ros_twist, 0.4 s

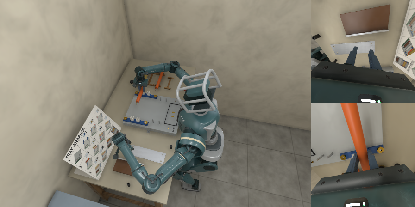R 508 -252 144, 1 1 -100, 100 0 1, 27. L 427 295 159, -8 -10 -99, 92 -38 -4, 34. Base. Camera 64 760 1334, 20 -59 -78, -97 -26 -5

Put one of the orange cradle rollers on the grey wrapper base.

right_twist: {linear: {x: 0.010, y: 0.204, z: -0.036}, angular: {x: 0.00, y: 0.00, z: 0.00}}
right_gripper: {position: 0.018}
left_twist: {linear: {x: 0.000, y: 0.000, z: 0.000}, angular: {x: 0.00, y: 0.00, z: 0.00}}
left_gripper: {position: 0.034}
cmd_vel: {linear: {x: 0.000, y: 0.000}, angular: {z: 0.000}}
